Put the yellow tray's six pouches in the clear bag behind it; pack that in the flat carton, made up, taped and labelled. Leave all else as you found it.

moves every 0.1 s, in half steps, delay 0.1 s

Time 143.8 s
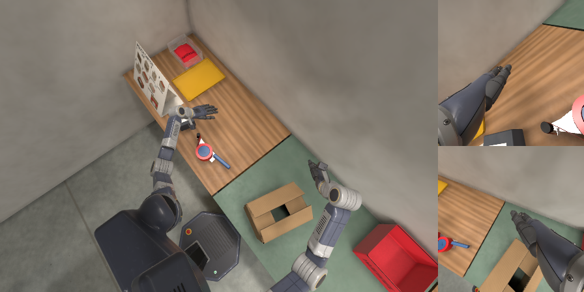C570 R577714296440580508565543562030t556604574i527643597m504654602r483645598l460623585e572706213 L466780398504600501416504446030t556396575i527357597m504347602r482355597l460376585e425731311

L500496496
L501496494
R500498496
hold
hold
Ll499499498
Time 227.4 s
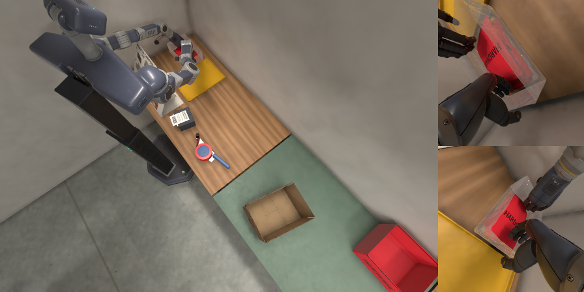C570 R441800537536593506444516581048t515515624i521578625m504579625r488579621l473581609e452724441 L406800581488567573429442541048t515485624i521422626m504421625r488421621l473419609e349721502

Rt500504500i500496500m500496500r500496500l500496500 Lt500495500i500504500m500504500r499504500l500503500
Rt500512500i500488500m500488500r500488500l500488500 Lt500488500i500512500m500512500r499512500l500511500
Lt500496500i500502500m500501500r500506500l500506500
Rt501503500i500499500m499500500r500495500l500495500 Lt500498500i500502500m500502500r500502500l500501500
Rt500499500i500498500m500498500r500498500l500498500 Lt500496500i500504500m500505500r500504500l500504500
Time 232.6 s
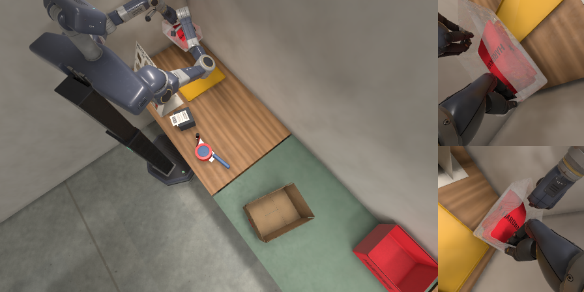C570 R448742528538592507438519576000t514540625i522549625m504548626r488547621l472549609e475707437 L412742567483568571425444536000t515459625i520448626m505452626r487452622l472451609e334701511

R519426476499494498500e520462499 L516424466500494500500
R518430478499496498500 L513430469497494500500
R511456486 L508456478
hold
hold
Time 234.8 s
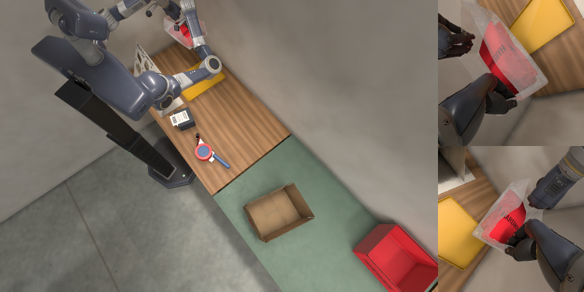C570 R460725512538592506437521575000t514540625i522549625m504548626r488547621l472549609e485700422 L424725549483569570424445536000t515459625i520448626m505452626r487452622l472451609e344694504

hold
B500500500
hold
B499500500
L507490483 B498498499
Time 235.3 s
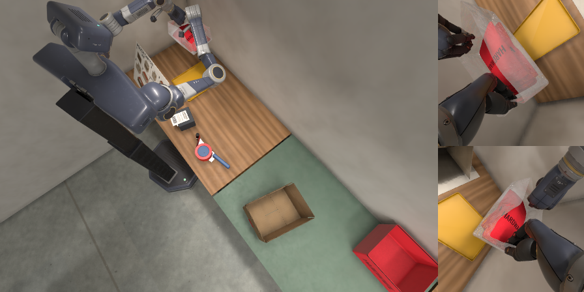C570 R464725505538592506438521576000t514540625i522549625m504548626r488547621l472549609e487699416 L429725543484569570425445537000t515459625i520448626m505452626r487452622l472451609e349694499

B498497498
B498496498
R499500501500498500500 B497496498
B497496498
B497496498
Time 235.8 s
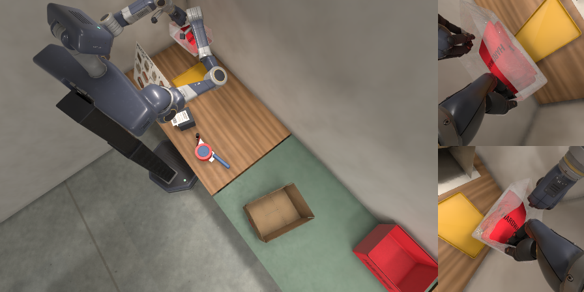C570 R467724500538592506439520576000t514540625i522549625m504548626r488547621l472549609e489699412 L432724538485569571425445537000t515459625i520448626m505452626r487452622l472451609e350694497

B497496498
B496495497
B496494497
B496494497
B496494497
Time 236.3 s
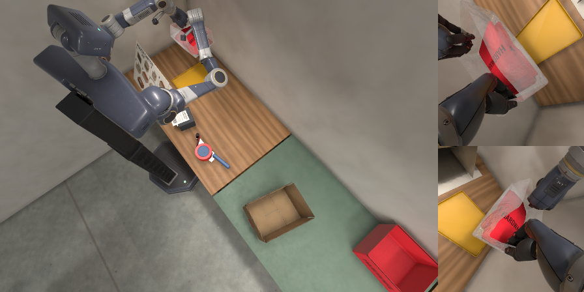C570 R469724497538592506439520577000t514540625i522549625m504548626r488547621l472549609e490699408 L434724535485569571426445538000t515459625i520448626m505452626r487452622l472451609e352694495

R499500499 B495493497
B495493497
B495493496
B495492496
B494492496
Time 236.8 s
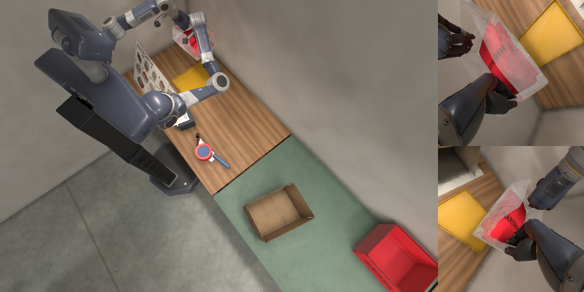C570 R472724492538592505440520577000t514540625i522549625m504548626r488547621l472549609e492699403 L437724531486569571426445539000t515459625i520448626m505452626r487452622l472451609e356694491

B494492496
B494492495
B494492495
B494492496
B494491496
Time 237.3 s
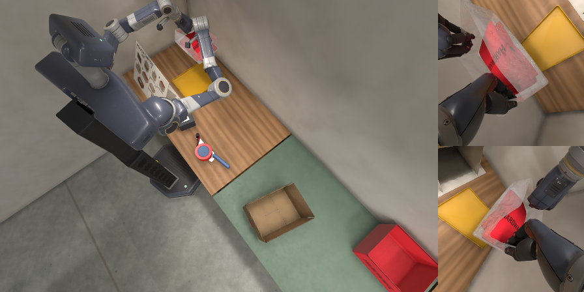C570 R476724485538592505442520579000t514540625i522549625m504548626r488547621l472549609e494699395 L442724524487569571427445540000t515459625i520448626m505452626r487452622l472451609e359694486

B494491496
B494491495
B494491495
B493491496
B493492496
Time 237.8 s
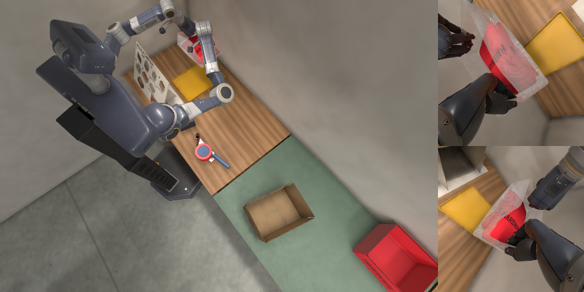C570 R480724478538592504443520580000t514540625i522549625m504548626r488547621l472549609e497699388 L447724517489569572428445542000t515459625i520448626m505452626r487452622l472451609e363694480

B494492495
B494491495
B494491496
B494492496
B495492496
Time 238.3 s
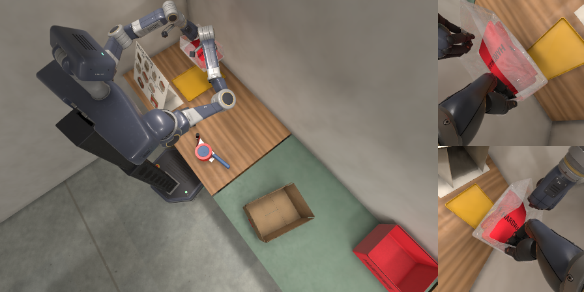C570 R483724470538592503444520580000t514540625i522549625m504548626r488547621l472549609e499699380 L451724511490569572428445543000t515459625i520448626m505452626r487452622l472451609e367694475

B495492496
B494493496
B494493496
B495493496
B496493497
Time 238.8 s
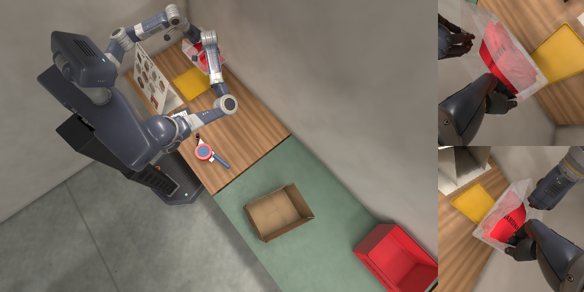C570 R486724464538592503446520581000t514540625i522549625m504548626r488547621l472549609e500699373 L455724505491569572429445544000t515459625i520448626m505452626r487452622l472451609e370694470

B496493497
B495494497
B496495497
B496495497
B496495497
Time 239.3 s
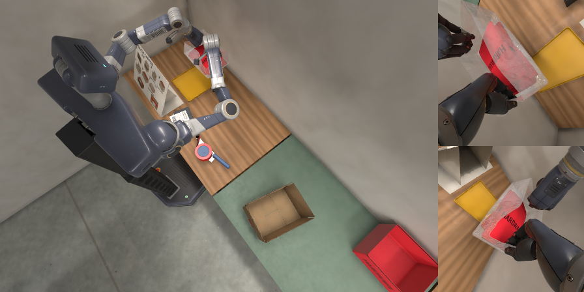C570 R489724458538592502446520582000t514540625i522549625m504548626r488547621l472549609e502699368 L458724500492569572430445545000t515459625i520448626m505452626r487452622l472451609e373694466

B497495498
B498496498
B498497498
B498497498
B498497499
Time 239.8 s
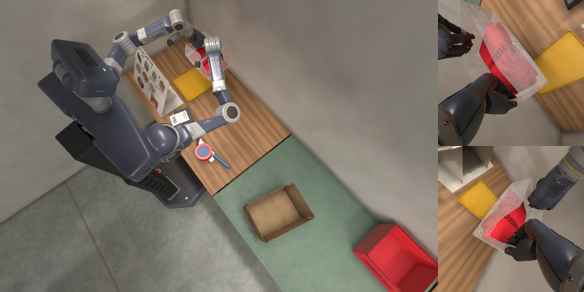C570 R491724454538592502447520583000t514540625i522549625m504548626r488547621l472549609e503699364 L460724496493569572430445545000t515459625i520448626m505452626r487452622l472451609e375694464

B498498499
B498499499
hold
B500499500
B498496498
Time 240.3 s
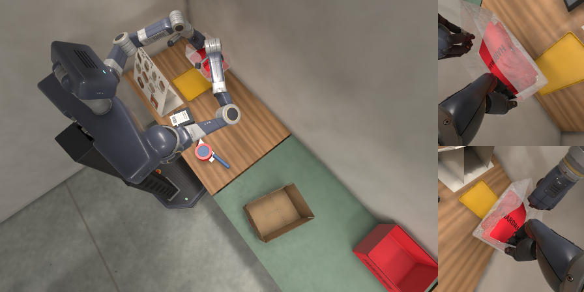C570 R491724453539592502448520583000t514540625i522549625m504548626r488547621l472549609e503699362 L460724494493569572430445546000t515459625i520448626m505452626r487452622l472451609e375694463

B490486493
B482475487
B478469484
B479471485
B486481491
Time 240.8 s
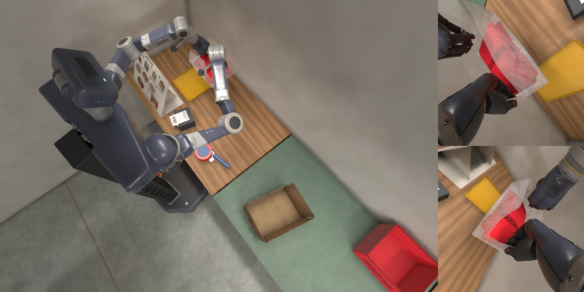C570 R497724439539592500450521584000t514540625i522550625m504548626r488547621l472549609e507700347 L468725482495569572432445548000t515459625i520448626m505452626r487452622l472451609e382694452

hold
hold
B501501500
hold
B499498499
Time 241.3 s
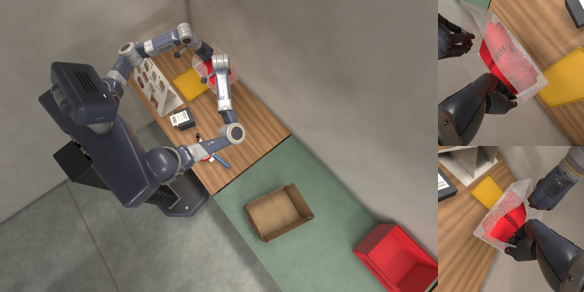C570 R500725433539592499452521585000t515540625i522550625m504548626r488547621l472549609e507699340 L471725476496569572432445549000t515459625i520448626m505452626r487452622l472451609e385694446

B497497498
B497496498
B497496498
B497496498
B497496498
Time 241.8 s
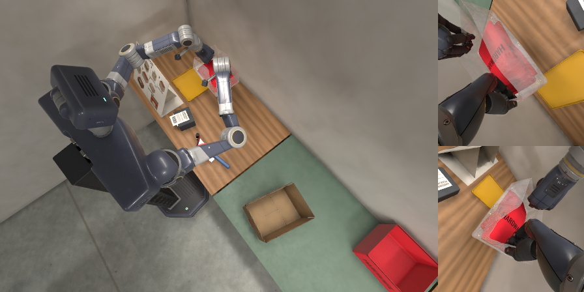C570 R502724427539592500452520586000t515540625i522550625m504548626r488547621l472549609e508699337 L473724471497569573433445549000t515459625i520448626m505452626r487452622l472451609e386694444

B497496498
B496495497
B496494497
B496494497
B496494497
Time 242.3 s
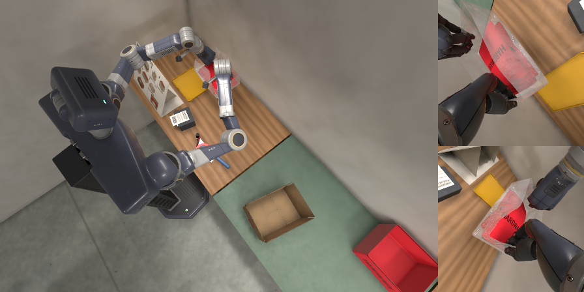C570 R503724424539592499453520586000t515540625i522550625m504548626r488547621l472549609e509699333 L475724467498569572433445550000t515459625i520448626m505452626r487452622l472451609e388694441

B495493496
B495493496
B495493497
B495492496
B494492496
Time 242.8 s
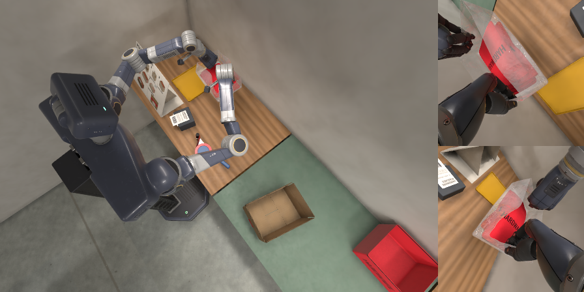C570 R505724418539592499454520587000t515540625i522550625m504548626r488547621l472549609e510699327 L478724462499569572434445551000t515459625i520448626m505452626r487452622l472451609e390694437

B494492496
B494492496
B494492496
B494492495
B494491495
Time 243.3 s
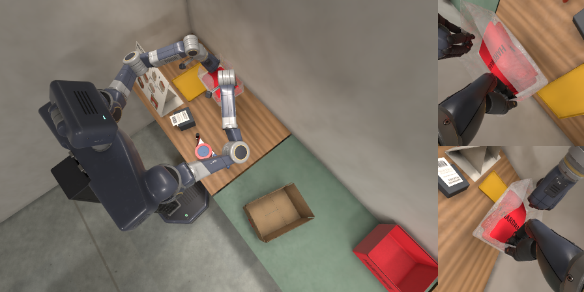C570 R507724411539592498456520587000t515540625i522550625m504548626r488547621l472549609e511699319 L481724455500569573435445552000t515459625i520448626m505452626r487452622l472451609e393694431

B494491496
B494491496
B493491495
B493491495
B494492496
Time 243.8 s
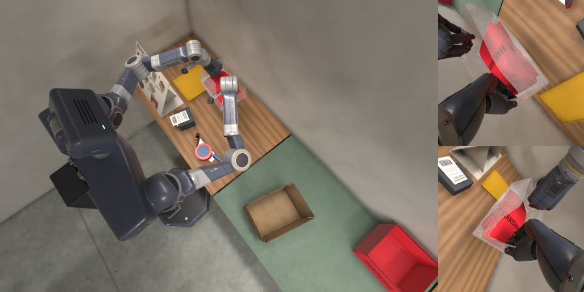C570 R510724403538592497457520588000t515540625i522550625m504548626r488547621l472549609e512699311 L484724448501569572436445553000t515459625i520448626m505452626r487452622l472451609e396694425

B494492496
B494491495
B494491495
B494492496
B494492496
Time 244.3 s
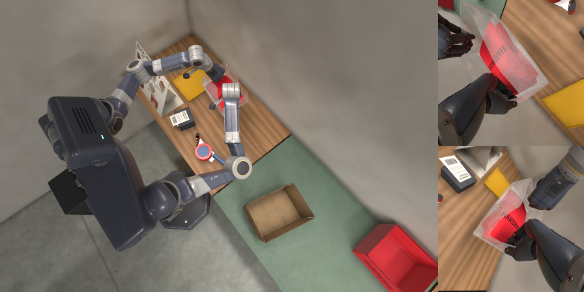C570 R513724395538592497459520589000t515540625i522550625m504548626r488547621l472549609e512699303 L488724440502569572437445554000t515459625i520448626m505452626r487452622l472451609e399694419

B495492496
B495493496
B495493496
B495493497
B495493497
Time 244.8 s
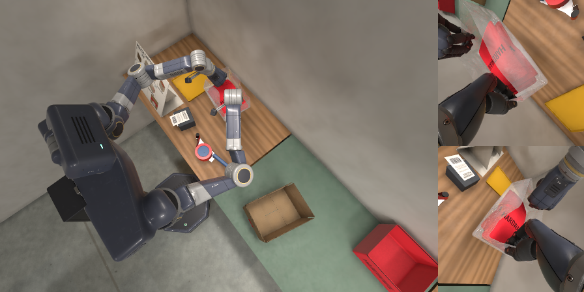C570 R515724388538592496460520589000t515540625i522550625m504548626r488547621l472549609e513699296 L490724434503569572438445555000t515459625i520448626m505452626r487452622l472451609e401694414

B495493497
B496494497
B496495497
B496495497
B496495497
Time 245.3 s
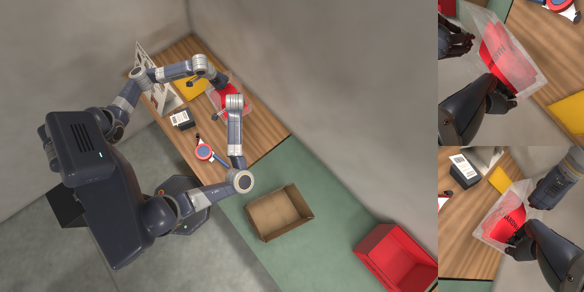C570 R516724382538592496461520590000t515540625i522550625m504548626r488547621l472549609e513699291 L492724428504569572438445556000t515459625i520448626m505452626r487452622l472451609e403694410

B497495498
B497496498
B498497498
B498497498
B498497499
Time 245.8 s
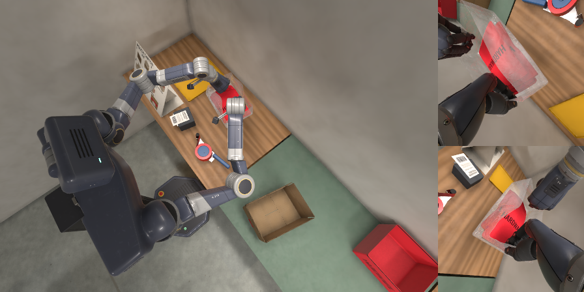C570 R517724378538592495462520590000t515540625i522550625m504548626r488547621l472549609e514699287 L494724424505569572439445557000t515459625i520448626m505452626r487452622l472451609e404694407

hold
B499499499
hold
hold
B499498499
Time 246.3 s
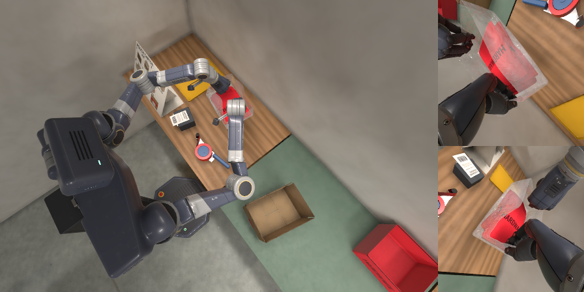C570 R517724376538592495462520590000t515540625i522550625m504548626r488547621l472549609e514699285 L494724423505569572439445557000t515459625i520448626m505452626r487452622l472451609e405694406

B497495498
B496494498
B498495498
B499487497
B499473495
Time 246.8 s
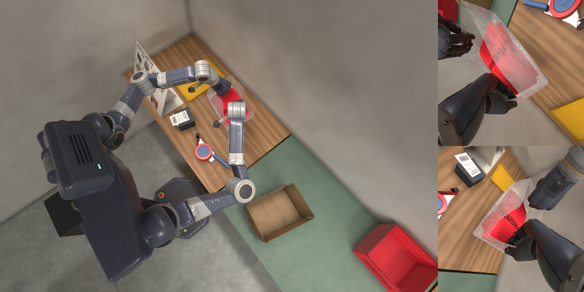C570 R518724373538592495463520591000t515540625i522550625m504548626r488547621l472549609e514699282 L495724420506569572439445557000t515459625i520448626m505452626r487452622l472451609e406694403

B498460494
B498457493
B498462494
B499475496
hold
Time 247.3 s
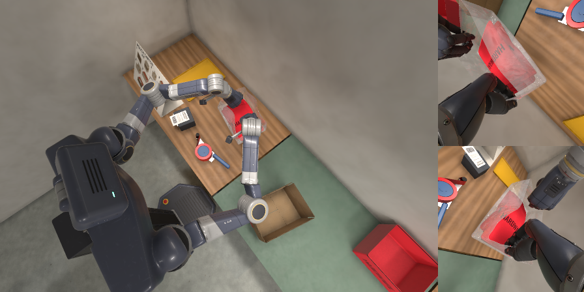C570 R533724353538592494465520592000t515540625i522550625m504548626r488547621l472549609e525700263 L511724400507568573441444558000t515459625i520448626m505452626r487452622l472451609e420693387

hold
B500502500
B500500500
B500498499
B500496499
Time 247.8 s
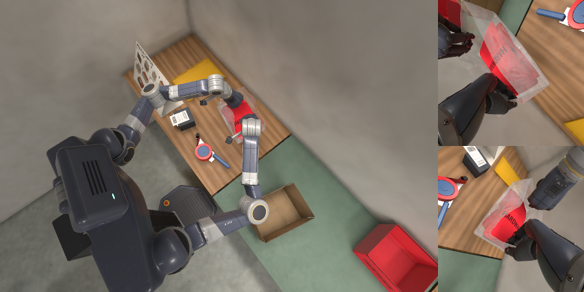C570 R532724355539592493465521591000t515540625i522550625m504548626r488547621l472549609e526699262 L510725402508569572440446559000t515459625i520448626m505452626r487452622l472451609e421694386

B500495499
B500495499
B500495500
B499495500
B499495499
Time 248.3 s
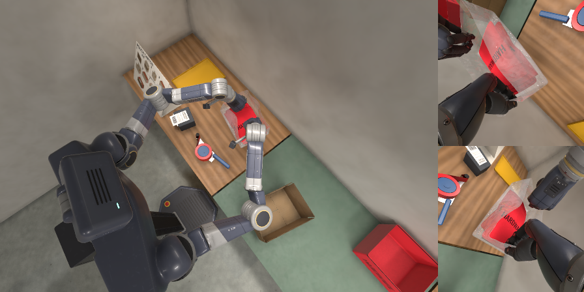C570 R535724350538592494465520592000t515540625i522550625m504548626r488547621l472549609e528699259 L513724398508569572441445559000t515459625i520448626m505452626r487452622l472451609e423694384

B500494498
B500493499
B500492499
B500492499
B500492499
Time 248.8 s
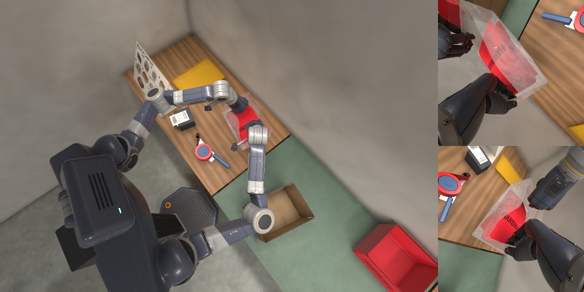C570 R537724347538592494466520592000t515540625i522550625m504548626r488547621l472549609e530699256 L516724394508569572441445559000t515459625i520448626m505452626r487452622l472451609e426694381

B499492498
B499491498
B500491499
B500490499
B499490498
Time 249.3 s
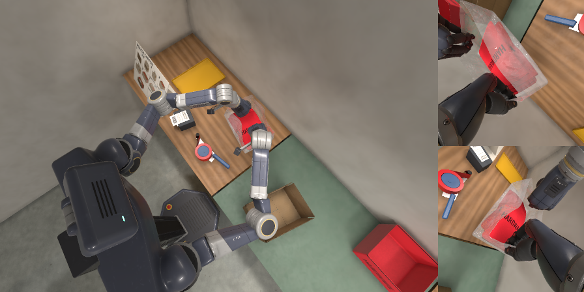C570 R540724342538592494466520592000t515540625i522550625m504548626r488547621l472549609e533699252 L519724390508569572441445559000t515459625i520448626m505452626r487452622l472451609e429694377

B499490498
B500490498
B500489498
B499489498
B499490499
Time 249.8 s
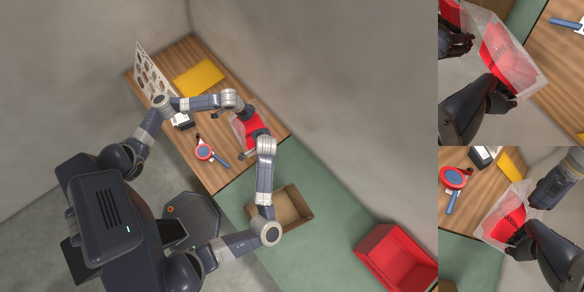C570 R544724337538592493467520592000t515540625i522550625m504548626r488547621l472549609e536699246 L523724384509569572442445560000t515459625i520448626m505452626r487452622l472451609e433694372

B500490499
B500489498
B499489498
B499489498
B500489498
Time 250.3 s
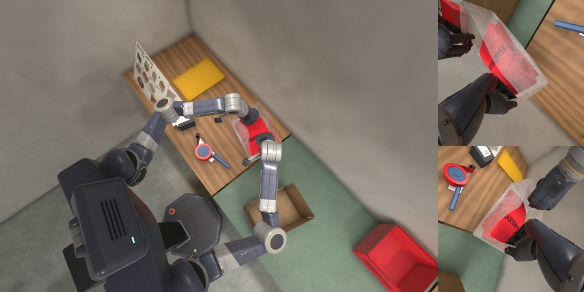C570 R548724331538592493468520592000t515540625i522550625m504548626r488547621l472549609e539699240 L527724379509569572442445560000t515459625i520448626m505452626r487452622l472451609e437694367

B500490498
B500490498
B499490498
B499490499
B500490499
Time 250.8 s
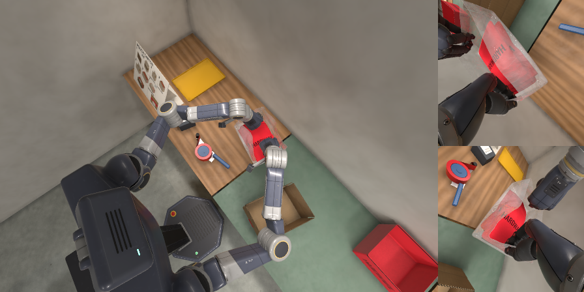C570 R552724325538592493468520593000t515540625i522550625m504548626r488547621l472549609e542699234 L532724373510569572443445561000t515459625i520448626m505452626r487452622l472451609e441694362

B500491499
B499491498
B499491498
B500492499
B500492499
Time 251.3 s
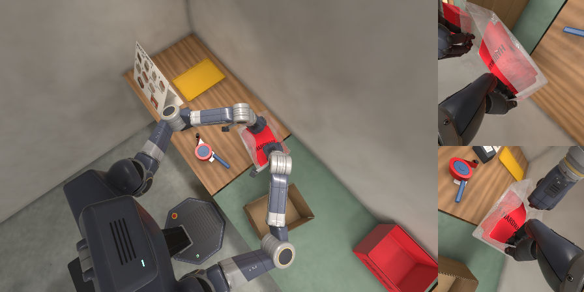C570 R555724320538592492469520593000t515540625i522550625m504548626r488547621l472549609e545699229 L535724368510569572443445561000t515459625i520448626m505452626r487452622l472451609e445694357

B500492499
B500493499
B500494499
B500494499
B499495499
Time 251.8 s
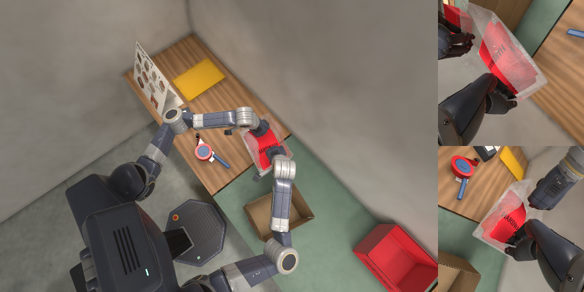C570 R558724316538592492469520593000t515540625i522550625m504548626r488547621l472549609e547699226 L538724364511569572443445561000t515459625i520448626m505452626r487452622l472451609e447694354

B499495499
B500496499
B500496499
B500497499
B500497500
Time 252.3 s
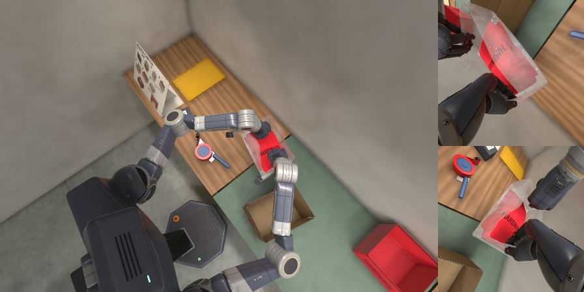C570 R559724313538592492470520593000t515540625i522550625m504548626r488547621l472549609e548699223 L540724361511569572443445561000t515459625i520448626m505452626r487452622l472451609e449694351

hold
hold
B500499500
B500498499
B500496499
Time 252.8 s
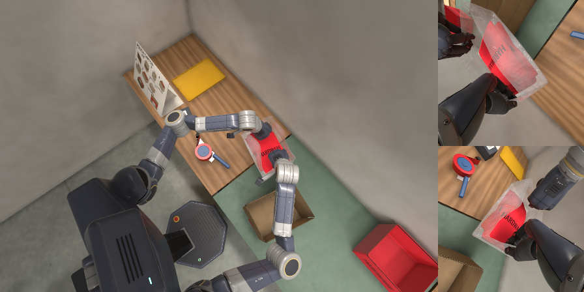C570 R560724313538592492470520593000t515540625i522550625m504548626r488547621l472549609e549699222 L540724361511569572443445561000t515459625i520448626m505452626r487452622l472451609e450694351

B500495499
B500494499
B502487497
B506474494
B509461490
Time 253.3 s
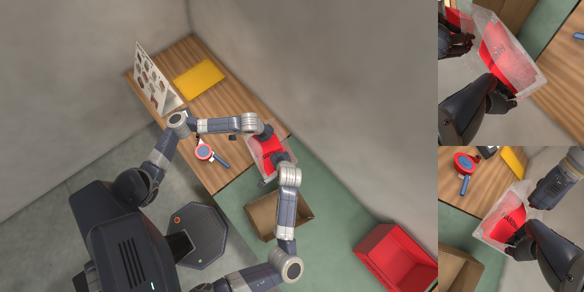C570 R562724309538592492470521593000t515540625i522550625m504548626r488547621l472549609e551699218 L543724358512569571444445562000t515459625i520448626m505452626r487452622l472451609e453694348

B510453488
B510451487
B509456489
B507468492
B503485496
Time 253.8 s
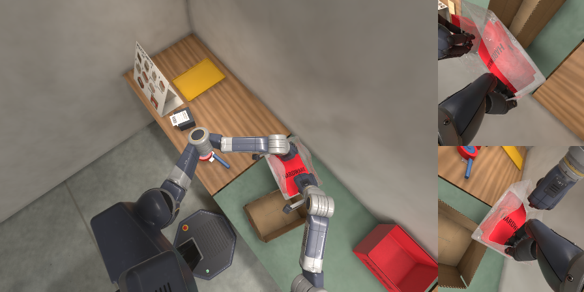C570 R586725285537593491474520595000t515540625i522550625m504548626r488547621l472549609e568700196 L568724333514569571447444564000t515459625i520448626m505452626r487452622l472451609e476694329

hold
hold
hold
hold
hold
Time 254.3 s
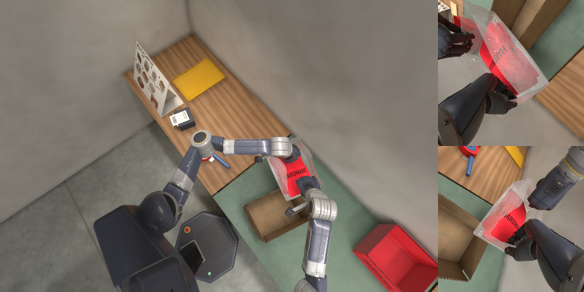C570 R585724284538592490475521594000t515540625i522550625m504548626r488547621l472549609e571699193 L568724333515569571447445565000t515459625i520448626m505452626r487452622l472451609e479694327

hold
hold
hold
hold
hold
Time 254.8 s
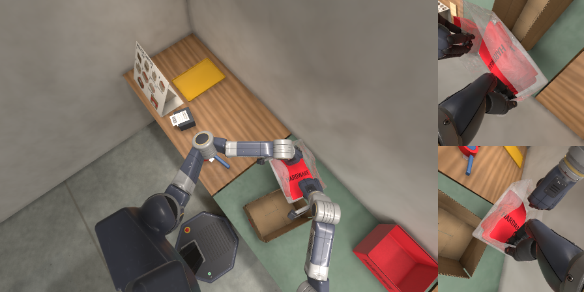C570 R587724282537592490475520595000t515540625i522550625m504548626r488547621l472549609e571699192 L570724331515569571447445564000t515459625i520448626m505452626r487452622l472451609e479694327

hold
hold
R503500497500494500500 L494500493499494502500
R506502501497488501500 L485502489498488504500
R509504495496480500500 L477504477495482507500
